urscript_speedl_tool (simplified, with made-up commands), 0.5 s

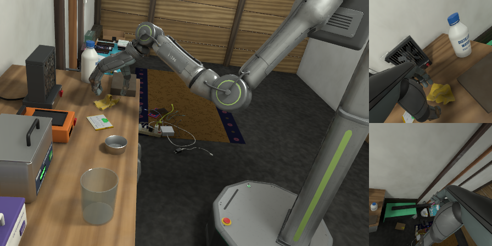R 52 -360 1466, 0 100 0, -87 0 50, 114, tips 18 -13 147, 25 124 148, 5 125 149, -15 125 145, -33 123 122. L -176 502 1031, 0 100 0, 100 0 4, 63, tips 18 -15 148, 25 -95 149, 5 -96 149, -15 -96 145, -33 -98 130. Camera 1365, 8 50 86, 99 -17 0

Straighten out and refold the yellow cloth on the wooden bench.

right: speedl(in_tool([0.001, 0.000, 0.000, 0.00, 0.00, 0.00]), a=5)
right: rq_move(0)
right: set_thumb([0.000, 0.000, 0.000])
right: set_index([0.000, 0.000, 0.000])
right: set_middle([0.000, 0.000, 0.000])
right: set_ring([0.000, 0.000, 0.000])
right: set_little([0.000, 0.000, 0.000])
left: speedl(in_tool([-0.065, -0.041, -0.065, 0.00, 0.00, 0.00]), a=5)
left: rq_move(186)
left: set_thumb([0.000, -0.032, 0.000])
left: set_index([0.000, 0.034, 0.002])
left: set_middle([0.000, 0.035, -0.001])
left: set_ring([0.000, 0.036, 0.000])
left: set_little([0.000, 0.032, 0.000])
